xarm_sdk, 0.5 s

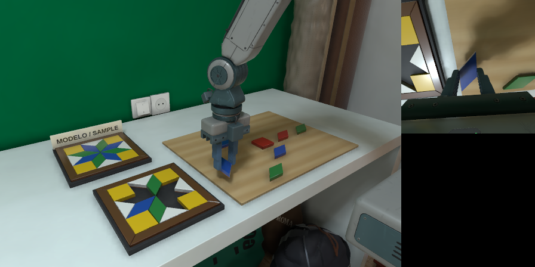R 477 223 60, 0 -1 -100, -2 -100 1, 34. Base. Camera 14 617 418, 75 -52 -42, -57 -82 0
arm.set_servo_cartesian([476.6, 222.8, 60.1, 179.5, 0.0, -1.3])
arm.set_gripper_position(264)
base.move(0.0, 0.0, 0.0)

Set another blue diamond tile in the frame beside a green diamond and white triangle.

arm.set_servo_cartesian([468.9, 311.0, 59.5, 179.9, 0.2, 35.0])
arm.set_gripper_position(243)
